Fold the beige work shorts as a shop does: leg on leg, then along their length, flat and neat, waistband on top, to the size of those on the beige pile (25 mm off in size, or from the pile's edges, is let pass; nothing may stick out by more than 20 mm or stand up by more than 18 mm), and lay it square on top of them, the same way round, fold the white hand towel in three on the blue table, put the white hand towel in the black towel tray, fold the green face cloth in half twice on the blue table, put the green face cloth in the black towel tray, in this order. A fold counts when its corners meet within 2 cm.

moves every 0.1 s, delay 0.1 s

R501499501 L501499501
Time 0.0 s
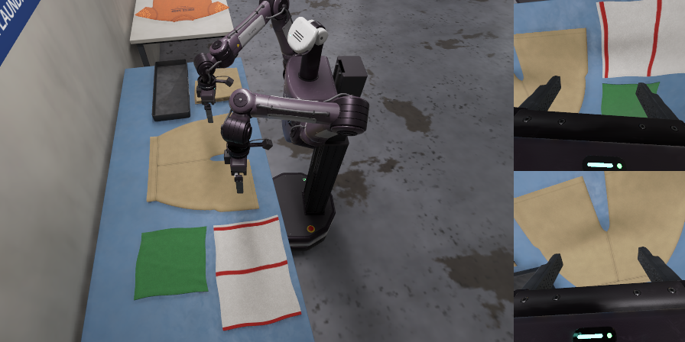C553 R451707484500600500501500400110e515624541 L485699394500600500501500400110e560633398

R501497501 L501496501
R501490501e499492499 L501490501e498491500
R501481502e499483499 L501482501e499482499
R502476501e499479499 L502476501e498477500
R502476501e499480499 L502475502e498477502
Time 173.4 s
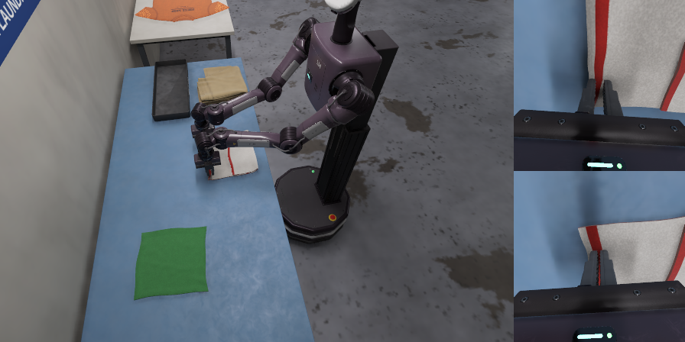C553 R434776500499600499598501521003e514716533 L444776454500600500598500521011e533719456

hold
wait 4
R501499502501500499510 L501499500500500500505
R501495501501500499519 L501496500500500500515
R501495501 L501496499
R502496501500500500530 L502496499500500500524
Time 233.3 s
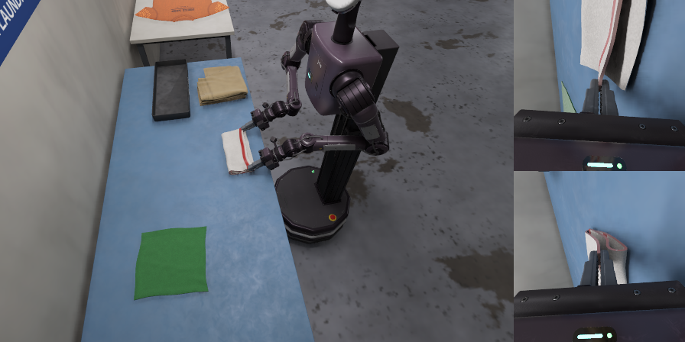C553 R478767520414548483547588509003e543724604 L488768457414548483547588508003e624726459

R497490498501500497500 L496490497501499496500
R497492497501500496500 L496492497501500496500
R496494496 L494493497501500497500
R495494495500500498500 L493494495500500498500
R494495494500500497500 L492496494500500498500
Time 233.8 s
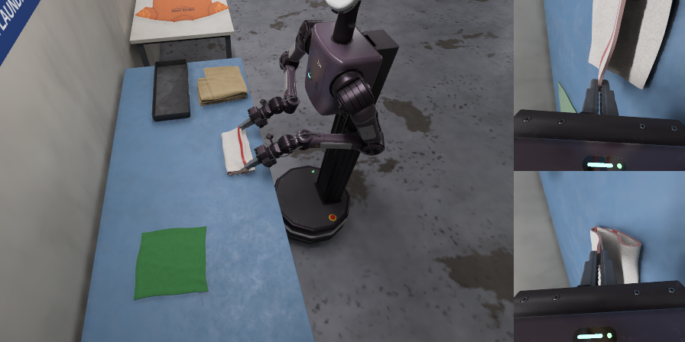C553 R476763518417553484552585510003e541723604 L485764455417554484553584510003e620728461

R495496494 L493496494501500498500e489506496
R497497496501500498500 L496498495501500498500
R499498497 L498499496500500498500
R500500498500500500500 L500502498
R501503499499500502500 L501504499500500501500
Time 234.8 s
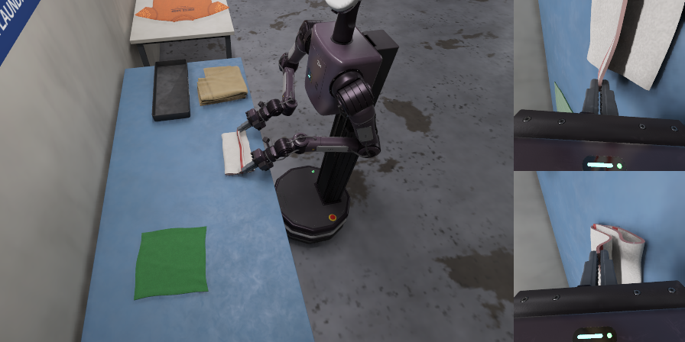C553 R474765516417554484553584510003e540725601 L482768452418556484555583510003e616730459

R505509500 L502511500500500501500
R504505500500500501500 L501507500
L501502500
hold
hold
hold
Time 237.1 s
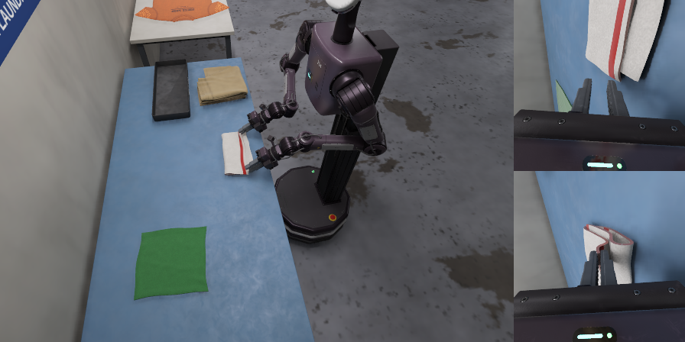C553 R475769516416553484552585510003e542725601 L488765453419556484555583510022e621728460

L500490503502500490500
L499489505502500488508
L498490506502500488500e472512506
L497491506503500488509e466514500
L497494505503500487500
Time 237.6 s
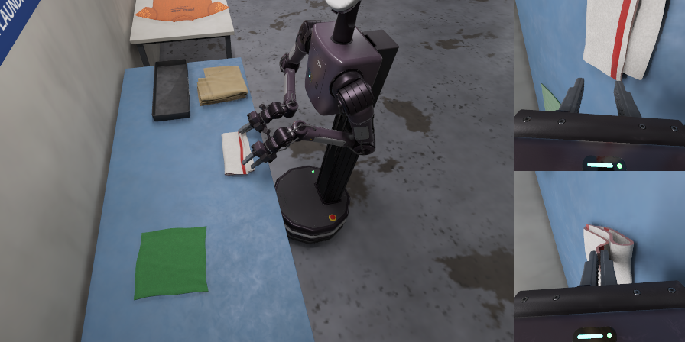C553 R475769516416553484552585510003e542725601 L487761455430570486569571513043e613731464

L496497504502500487509
L495499503502500489500
L493498505502501492500e452508469
L492497507502501494500e450501433
L493500501502500491510e446488412
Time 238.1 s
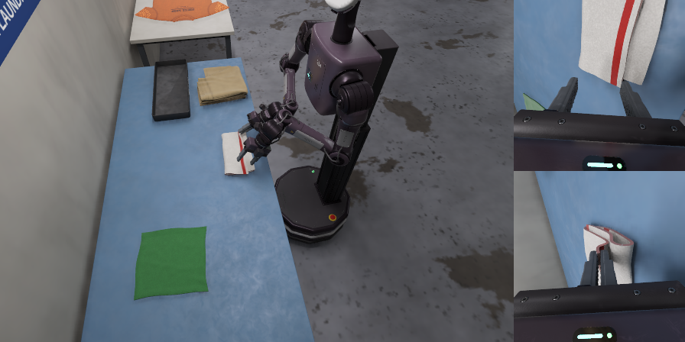C553 R475769516417553484552585510003e542725601 L483758460446584491583554515061e588738455

L493503494502499487500e448480430
L492501495502499486509e460483466
L492499500502499487500e473490491
L494499502502500487504e482496504
L496501501502500488500e487500511
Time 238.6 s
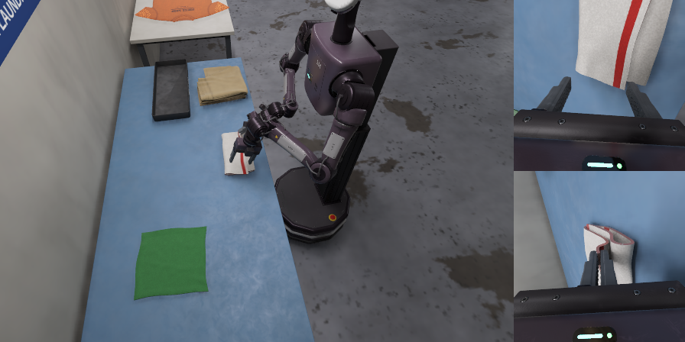C553 R475769516417553484552585510003e542725601 L478759459467594494593534518084e564731427

L496503500502500490503e489501512
L497505500503500490500
L498506501503500490504
L499507501502500490500e491501514
L499509501502500491503e493502515
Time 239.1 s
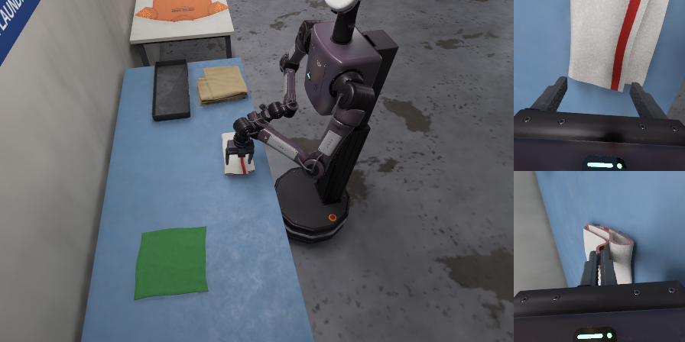C553 R475769516417553484552585510003e542725601 L476762460487599498597513519091e558731432

L500510500502500491500e493501514
L501507500501500493500e495500512
L501503500
L501500500500500499500
hold
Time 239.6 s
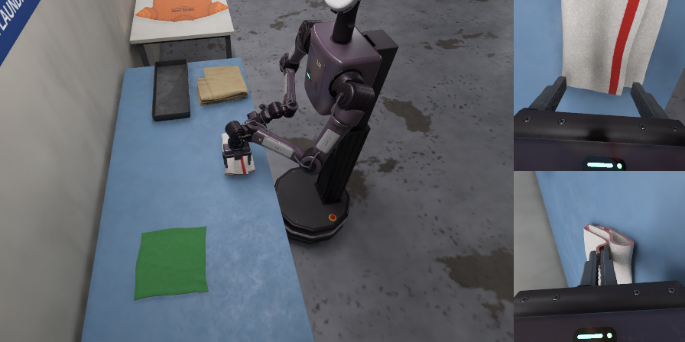C553 R475769516416553484552585510003e542725601 L476766460500600500598500519094e555731438

hold
L501503500
L501506499
L501509499
L501510499500500501503
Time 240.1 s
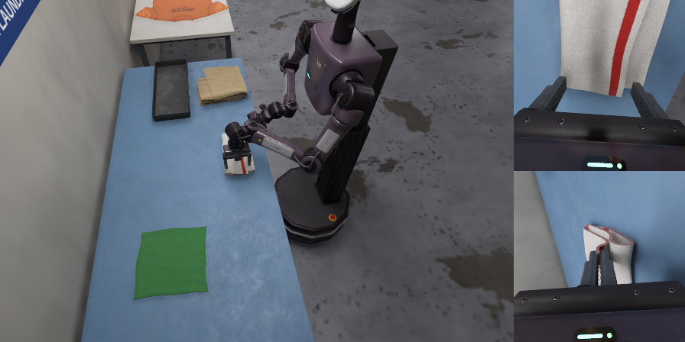C553 R475769516417553484552585510003e542725601 L476767460500600500598500519094e555731439

L502510499
L502510499
L501509500
L501507500500501500503
L501504500
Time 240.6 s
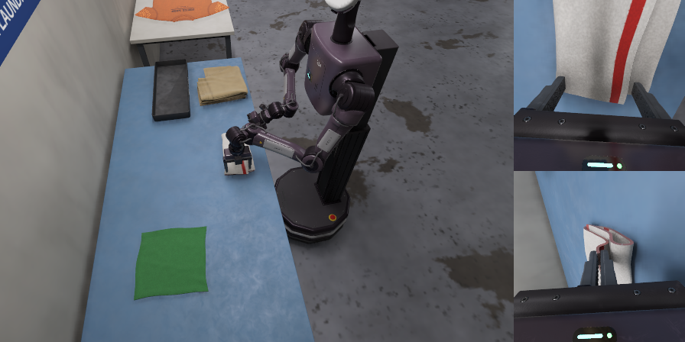C553 R475769516417553484552585510003e542725601 L476773459500600500598500519097e557733442

hold
L501499500500500500497
hold
hold
L501500499500499501490
hold
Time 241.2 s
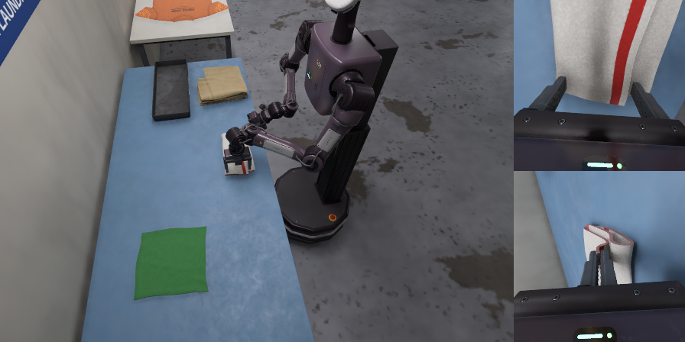C553 R475769516417553484552585510003e542725601 L476774459500600500598500518088e558733442

L501499500500500500510
hold
hold
hold
hold
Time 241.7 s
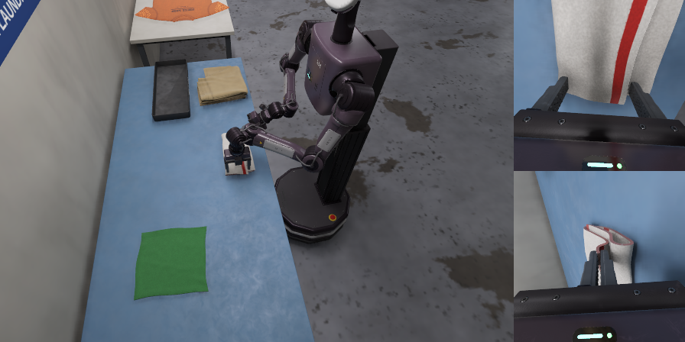C553 R475769516417553484552585510003e542725601 L476774459499600500598501519089e558733442

hold
hold
L501500500
L501501500
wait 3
L501500500
L501501500
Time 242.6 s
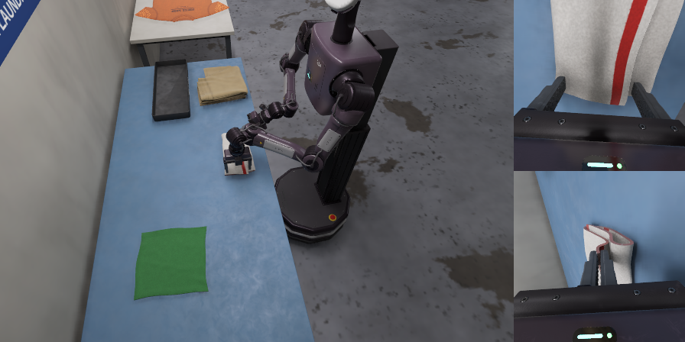C553 R475769516416553484552585510003e542725601 L476774459499600500598501519097e558733443

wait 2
L501500499500500500504
L501499499
L502498500
hold
L502501500500500500507
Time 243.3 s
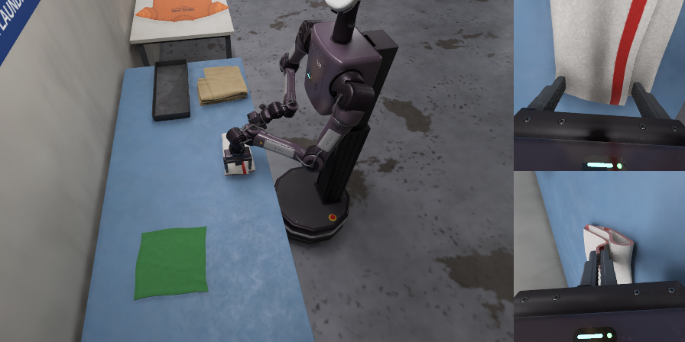C553 R475769516417553484552585510003e542725601 L476774459499600500598501518099e558733443

hold
L502501500
hold
L502501500500500500503
hold
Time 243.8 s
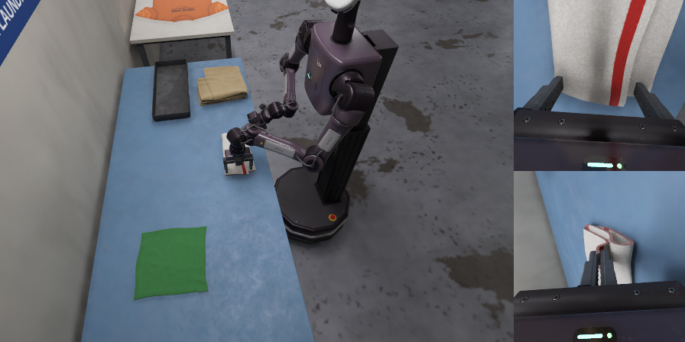C553 R475769516416553484552585510003e542725601 L477775459499600500598501519104e558733443

L503500500
hold
L502501500500500500504
L502501500
hold
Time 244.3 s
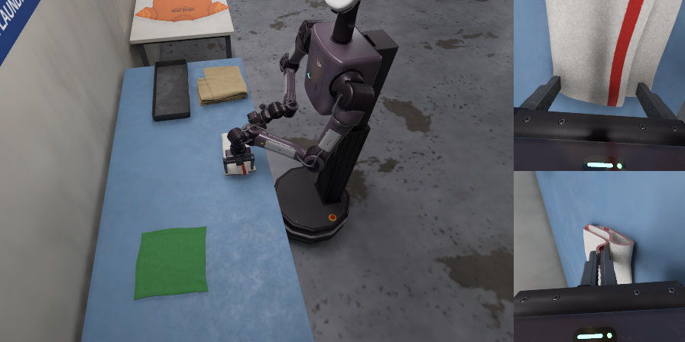C553 R475769516416553484552585510003e542725601 L477775460499600500598501519110e559733443

L503500500
L503501500
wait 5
L501499500
hold
hold
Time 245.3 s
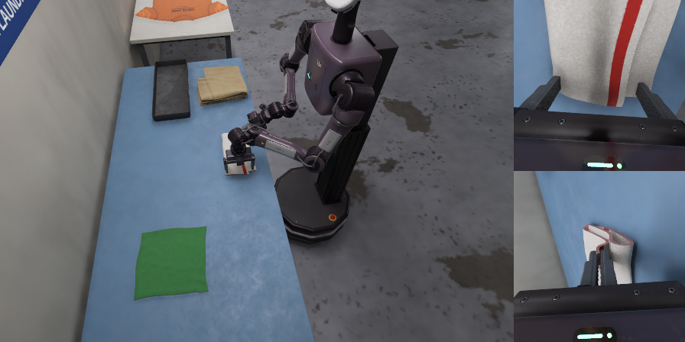C553 R475769516416553484552585510003e542725601 L478775460499600500598501519110e559733442

L502499500
hold
L501499500
L501498500
hold
